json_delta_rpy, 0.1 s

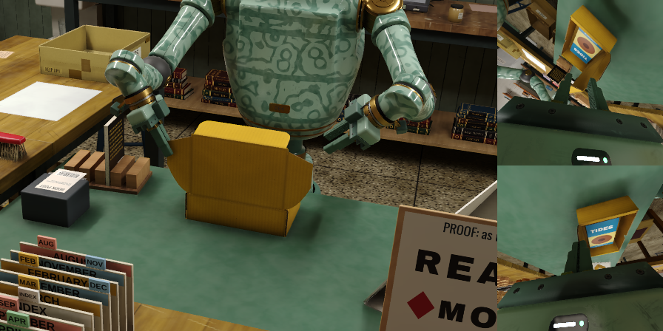R 577 -169 174, -1 50 -87, -100 1 2, 2. L 543 200 242, -17 -72 -67, 89 18 -41, 31. Base. Camera 2016 378 839, -88 -22 -41, -26 96 5

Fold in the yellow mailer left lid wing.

{"right": {"grip": 0.00}, "left": {"position": {"x": 5.9, "y": 1.5, "z": -1.7}, "rotation": {"roll": 2.6, "pitch": -3.9, "yaw": -2.3}, "grip": 0.31}}
